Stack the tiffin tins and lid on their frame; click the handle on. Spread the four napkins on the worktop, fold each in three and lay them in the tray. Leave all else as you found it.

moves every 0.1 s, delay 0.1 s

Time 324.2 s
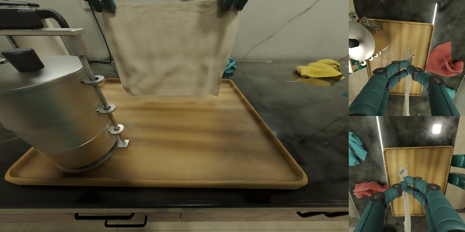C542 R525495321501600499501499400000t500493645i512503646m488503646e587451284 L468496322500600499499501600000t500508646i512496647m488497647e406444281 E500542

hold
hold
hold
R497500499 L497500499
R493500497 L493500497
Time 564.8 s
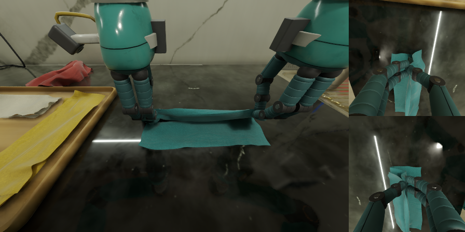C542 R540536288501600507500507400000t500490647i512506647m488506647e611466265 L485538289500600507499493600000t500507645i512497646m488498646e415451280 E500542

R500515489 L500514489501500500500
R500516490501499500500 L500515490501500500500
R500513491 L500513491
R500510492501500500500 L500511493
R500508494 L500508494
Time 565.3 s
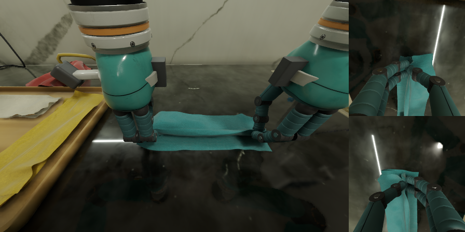C542 R541544282501600508501508400000t500490647i512506647m488506647e612471264 L485545283500600509500491600000t500507645i512497646m488498646e417455281 E500542

R500506496 L500505495
L500503498
hold
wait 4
L500499500
hold
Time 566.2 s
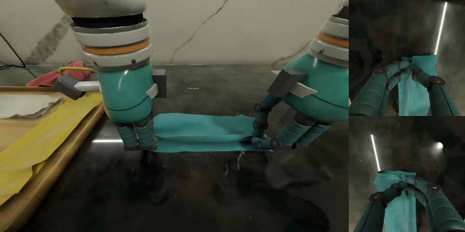C542 R541546281500600509501509400000t500490647i512506647m488506647e612472263 L485548281500600509500491600000t500507645i512497646m488498646e418457281 E500542

L500499500
hold
hold
R501500499t500525486m500481490 L500500499t500482490
R501500498499500500500t500517491i500490494m500489494 L500501498t500490494i500506496m500506496
R500500497498500500500t500499497i500505498m500505498 L500501496499500499500t500505499i500491500m500491500
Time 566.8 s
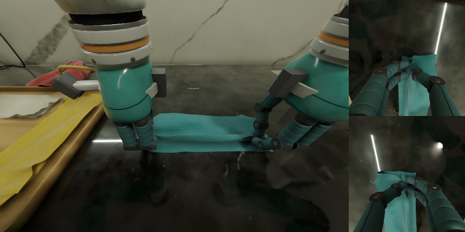C542 R541546280501600509501509400000t500490647i512506647m488506647e612472263 L485547281500600509500491600000t500507645i512497646m488498646e418457281 E500542

R500501496498500501500t500487498i500516499m500516499 L500500495t500515501i500481501m500480501
R500500495498500501500t500484500i500517500m500518500 L500500495498500500500t500518501i500480501m500478501
R500500495t500486501 L500500495t500513502m500484501
R500500495498500500500t500494500i500506500m500506500 L500500495498500500500i500494500m500493500
R500500495t500499500i500502500 L500500495m500499500
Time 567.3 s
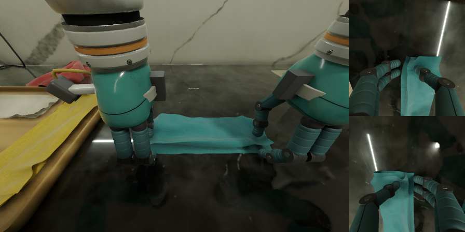C542 R541546278500600506501506400027t500477646i512521647m488522647e613472263 L485547279500600506500494600028t500523645i512479646m488478646e417457281 E500542

R500500496499500500500 L500500496499500500500
R500500497 L500500496499500500500
hold
hold
hold
R499492500498500500500 L499492501498500500500
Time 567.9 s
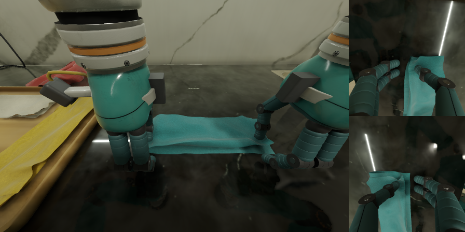C542 R541546276500600504501504400030t500476646i512523646m488523646e613472263 L485547277500600504500496600031t500525646i512477646m488477646e417458281 E500542

R499483500496500500500 L499484501497500500500
R499480501496500499500 L500481501496500501500
R500483500497500499500 L500483500496500501500e500487499
R500490500498500500500 L500489501
hold
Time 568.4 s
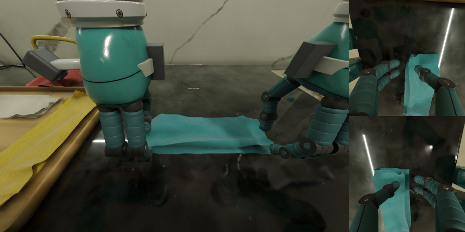C542 R541539276500600499501499400030t500476646i512523646m488523646e613468264 L485540277500600499499501600031t500525646i512477646m488477646e416453280 E500542

hold
R500500500
R500501500 L500502500
R499509502 L500509502499500500500
R498517505499500500500e496507503 L499517505498500500500
R498521506 L499521506497500499500
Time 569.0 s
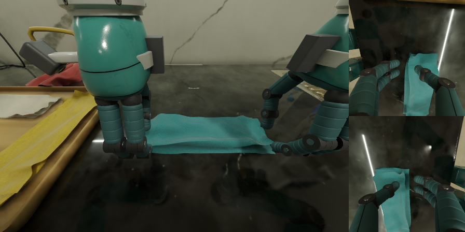C542 R540538276500600498501498400030t500476646i512523646m488523646e612468264 L485539277500600498499502600031t500525646i512477646m488477646e416453280 E500542

R498519506499500500500 L500519506498500499500
R499512503 L500512503499500500500
hold
hold
hold
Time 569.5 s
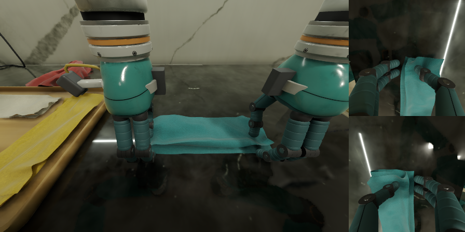C542 R540547279500600496500496400030t500476646i512523646m488523646e611472265 L485548280500600495499505600030t500524646i512477646m488477646e416458281 E500542

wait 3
R500501500
hold
R500501500
L500501500
R500501500
hold
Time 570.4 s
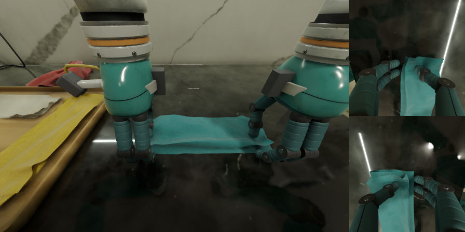C542 R540547279500600496500496400030t500476645i512523646m488523646e611473265 L485548280500600495499505600030t500524646i512477646m488477646e416459281 E500542

hold
Rt500504500i500496500m500496500 Lt500495499i500503500m500504500
R500500501t500505500i500495500 L500501501t500495500i500504500m500505500
R500500502t500505500m500496500 L500501502t500495500
R500501503t500505500i500495500m500496500 L500500503t500496500i500504500m500505500
R500500503t500505500i500495500m500496500 L500500503t500496500i500504500m500505500
R500500503t500505500i500495500m500496500 L500501503t500496500i500504500m500505500
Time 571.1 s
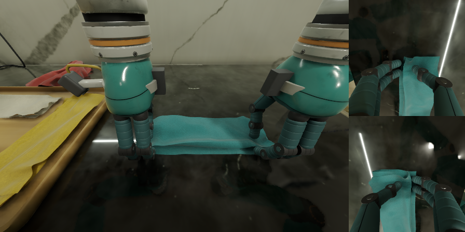C542 R540547279500600496500496400020t500482645i512518646m488519646e610473265 L485548280500600495499505600020t500518645i512481646m488482647e416459281 E500542

R500500503t500505500i500495500m500496500 L500501503t500496500i500504500m500505500
R500501503t500505500i500495500m500496500 L500500502t500496500i500504500m500505500
R500501503t500505500i500495500m500496500 L500500502t500496500i500504500m500505500
R500500502t500505500i500495500m500495500 L500501503t500496501i500504501m500505500
R500501502t500504500i500495500m500495500 L500501503t500496501i500504501m500506500
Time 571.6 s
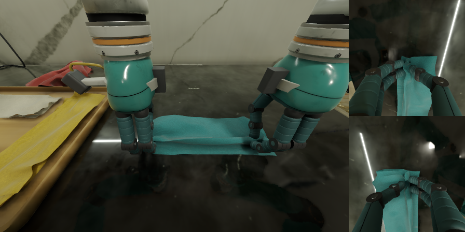C542 R540548281500600496500496400006t500489645i512511647m488513646e610473266 L485548282500600495499505600008t500512645i512486646m488489647e416459281 E500542

R500501503t500505500i500495500m500495500 L500501503t500496500i500505500m500506499
R500501503t500505500i500494500m500495500 L500501503t500495500i500506500m500506500
Rt500505500i500493499m500494499 Lt500495500i500506500m500506500
R501501501t500500499i500492499m500493499 Lt500495500i500506500m500507499
Rt500502499i500495498m500496499 Lt500499499i500507499
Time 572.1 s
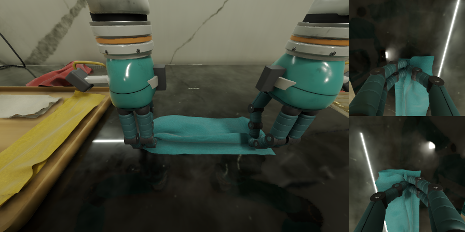C542 R539547282500600496500496400000t500493646i512508648m488510648e610473266 L485548283500600495499505600000t500507646i512492648m488493648e416459281 E500542

Rt500511495i500489495m500491496 Lt500494498i500505498m500508497
R500501501t500520491i500485492m500486493 Lt500486493i500510494m500514493
Rt500525486i500480489m500481490 Lt500478488i500515491m500519490
Rt500524487 Lt500477487i500516491m500521489
Li500513494
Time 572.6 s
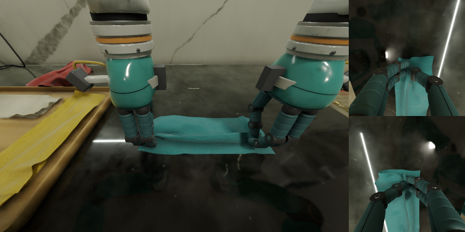C542 R540547282500600496500496400000t500493646i512506648m488510648e610473266 L485548283500600495499505600000t500505645i512499645m488494648e416459281 E500542

Lt500481489i500512494
hold
R501500500
R501498501 L500498501
R500495502501500500500 L500495501501500500500
R500491502502500500500 L499492502502500500500
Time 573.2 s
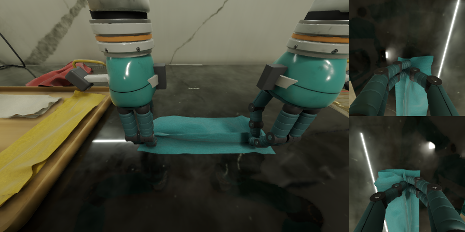C542 R540547282500600496500496400000t500493646i512506648m488510648e610472266 L485548283500600495499505600000t500502644i512500645m488495648e416459281 E500542

R500489502 L499490502502500500500
R500488502501500500500 L500488502502500500500
R501489502502500500500 L500488503502500500500
R501491502 L500491502502500500500
R500493502 L500494501
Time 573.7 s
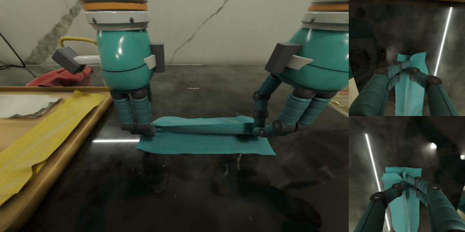C542 R540541284500600500501500400000t500493646i512506648m488510648e611469265 L485542285500600499499501600000t500502644i512501645m488495648e415455280 E500542

L500497501
hold
hold
R500496502 L500496502
R500492504 L500492504
